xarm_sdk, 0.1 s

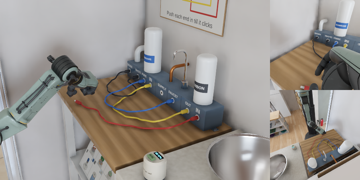R 415 288 923, -30 44 -85, 78 63 5, 12, tips 22 35 129, 23 78 130, 8 52 89, -13 48 80. Base. Camera 568 -889 1465, 6 91 -41, 100 -7 0
arm.set_servo_cartesian([414.6, 287.7, 923.0, 176.8, -31.8, 130.7])
arm.set_gripper_position(85)
arm.move_thumb(22.0, 34.5, 129.0)
arm.move_index(23.2, 78.2, 130.4)
arm.move_middle(7.7, 52.2, 89.5)
arm.move_ring(-13.5, 48.3, 80.0)
base.move(0.0, 0.0, 0.0)

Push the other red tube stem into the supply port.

arm.set_servo_cartesian([412.2, 297.9, 893.8, 176.8, -31.8, 133.4])
arm.move_thumb(21.9, 34.6, 129.0)
arm.move_index(22.9, 78.7, 130.4)
arm.move_middle(7.7, 52.4, 89.7)
base.move(0.1, 0.0, 0.0)
